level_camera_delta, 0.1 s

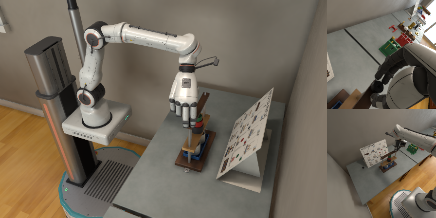R 78 768 890, 0 100 0, -15 0 -99, 34, tips 22 39 176, 34 94 178, 9 94 178, -14 57 89, -30 56 82. Base. Camera 1055, -3 62 78, 100 4 0

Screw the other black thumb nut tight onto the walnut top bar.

R505480504500497500502t499499500i500501500m500501500r500500503l500500502 B500500500
